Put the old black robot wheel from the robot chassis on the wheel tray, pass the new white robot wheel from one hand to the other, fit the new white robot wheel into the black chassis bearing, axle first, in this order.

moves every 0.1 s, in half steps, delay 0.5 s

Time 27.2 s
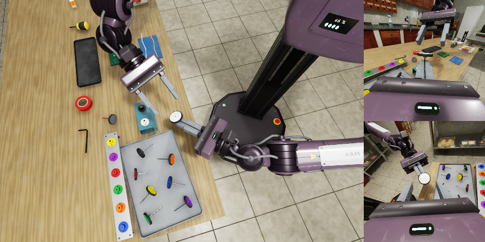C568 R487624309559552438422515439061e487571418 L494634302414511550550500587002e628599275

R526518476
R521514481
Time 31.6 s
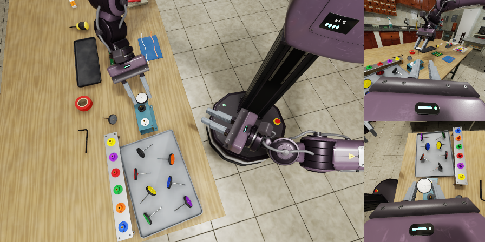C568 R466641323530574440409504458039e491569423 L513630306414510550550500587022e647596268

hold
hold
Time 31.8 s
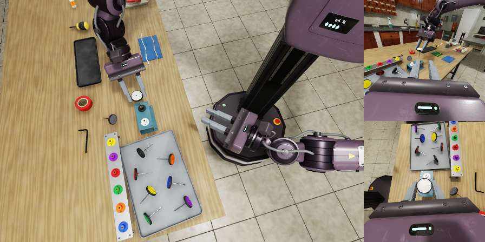C568 R460646327524578443408500462039e491569423 L513630306414510550550500587022e647596268

R502504501
R502510501499500497500
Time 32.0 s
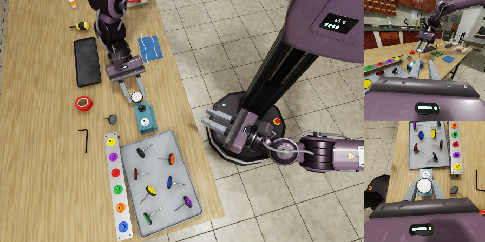C568 R460648327523579443407500462039e491569423 L513630306414510550550500587022e647596268

R502510501
R502508501
R504508502
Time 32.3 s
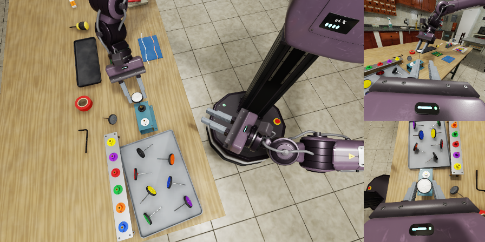C568 R460648327523579443407500462039e491569423 L513630306414510550550500587022e647596268

R503508503
hold
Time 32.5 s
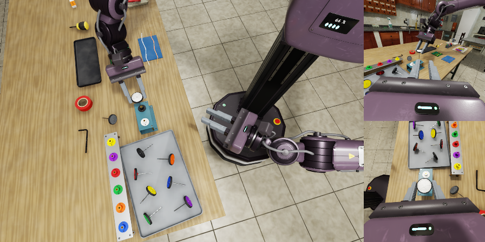C568 R460648327523579443407500462039e491569423 L513630306414510550550500587022e647596268

R502500501
hold
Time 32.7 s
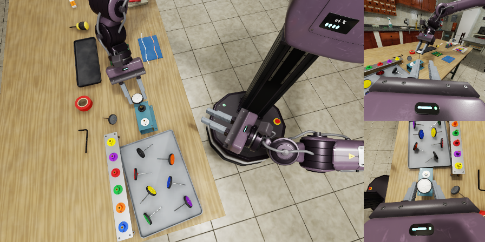C568 R460650327524578442407501462039e490569422 L513630306414510550550500587022e647596268

hold
R504504502
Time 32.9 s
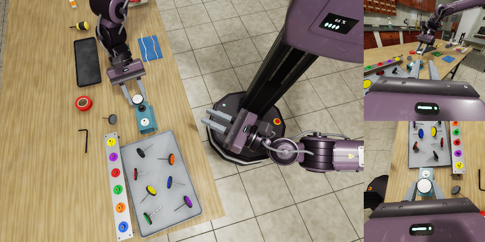C568 R460651327524578442407501462039e490569422 L513630306414510550550500587022e647596268

R504510502
R502510501
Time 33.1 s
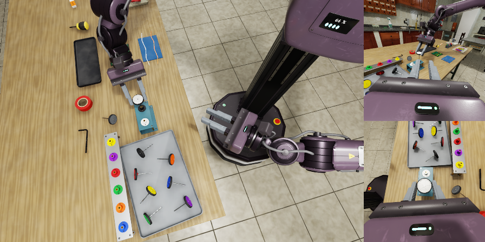C568 R460652327524578442407501462039e490569422 L513630306414510550550500587022e647596268

R502508501
hold
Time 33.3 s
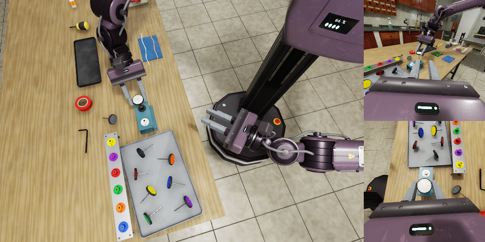C568 R460652327524578442407501462039e490569422 L513630306414510550550500587022e647596268

hold
hold
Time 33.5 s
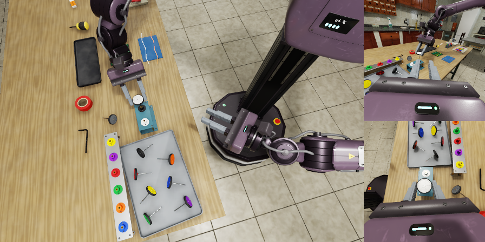C568 R460653327524578442407501462039e490569422 L513630306414510550550500587022e647596268

R503502503500500500521
hold
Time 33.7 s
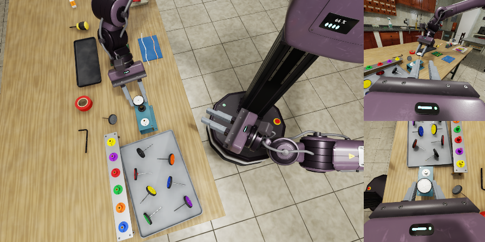C568 R460654327524578442407501462039e489569421 L513630306414510550550500587022e647596268

R504502502502500501500
hold
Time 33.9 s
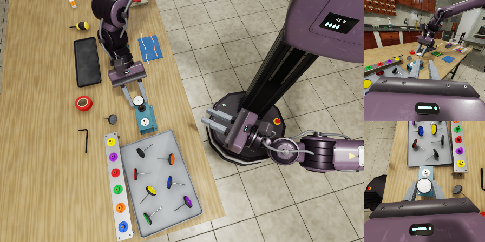C568 R460654327524578442407501462039e489569421 L513630306414510550550500587022e647596268

hold
hold
hold
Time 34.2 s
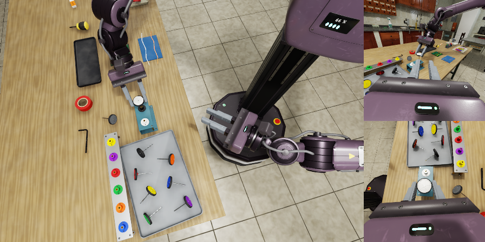C568 R460654327524578442407501462039e489569421 L513630306414510550550500587022e647596269

hold
R501494503
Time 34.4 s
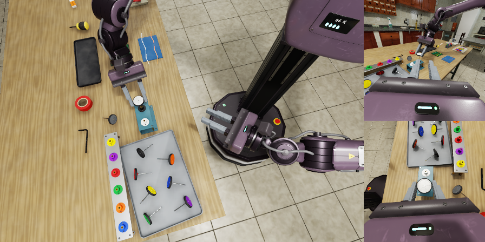C568 R460654327524578442407501462039e489569421 L513630306414510550550500587022e647596269

R499484508
R495470515
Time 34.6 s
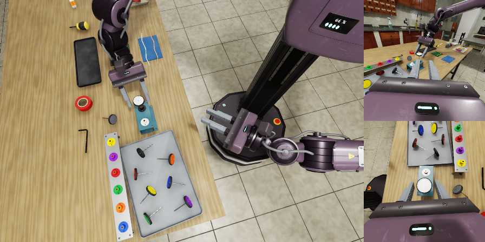C568 R460655327524578443407501462060e489569421 L513630306414510550550500587022e647596269

R494454524e511504516
R491442531
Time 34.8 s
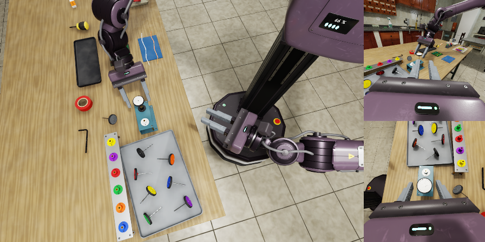C568 R460655327524578443407501462060e489569421 L513630306414510550550500587022e647596268

R491438531
R492442529
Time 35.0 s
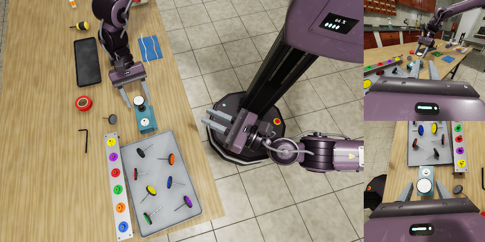C568 R460654327524578443407501462060e489569421 L513630306414510550550500587022e647596268

R493454521
R495470515
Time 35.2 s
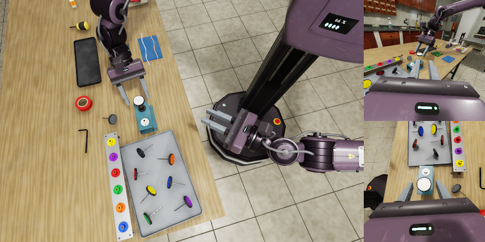C568 R459651329524578443407501462060e490568422 L513630306414510550550500587022e647596268

R499484508
hold
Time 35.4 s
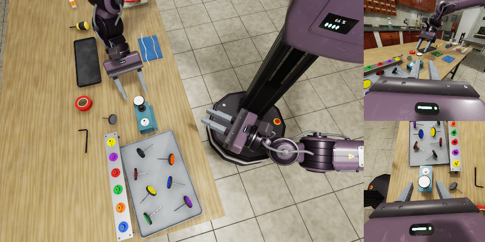C568 R458647331524578443407501462060e493569425 L513630306414510550550500587022e647596268

hold
hold
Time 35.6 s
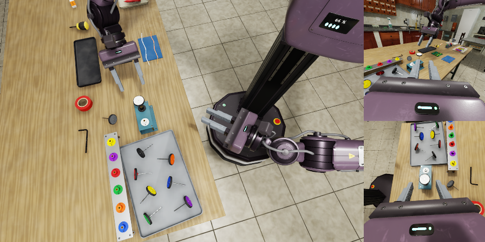C568 R457639335524578443407501463060e494567427 L513630306414510550550500587022e647596268

hold
hold
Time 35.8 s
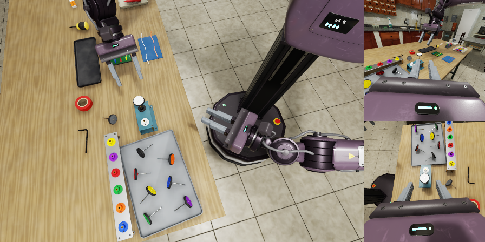C568 R456635337524578443407501462060e495567428 L513630306414510550550500587022e647596268

hold
hold
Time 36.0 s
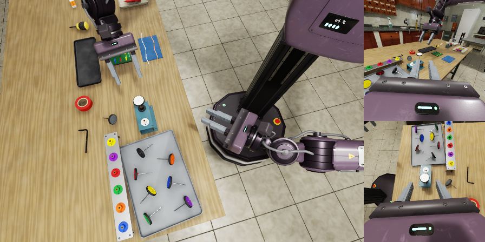C568 R456635337524578443407501462060e495567428 L513630306414510550550500587022e647596268

hold
hold
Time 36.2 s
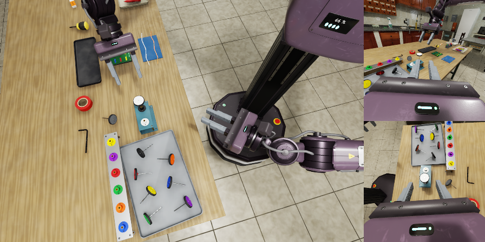C568 R456635337524578443407501462060e495567428 L513630306414510550550500587022e647596268

hold
hold
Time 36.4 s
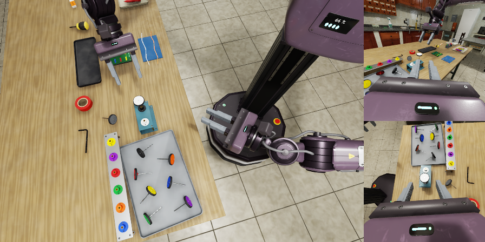C568 R456635337524578443407501462060e495567428 L513630306414510550550500587022e647596268

hold
hold
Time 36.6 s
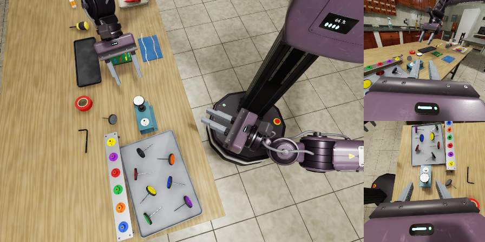C568 R456635337524578443407501462060e495567428 L513630306414510550550500587022e647596268

done
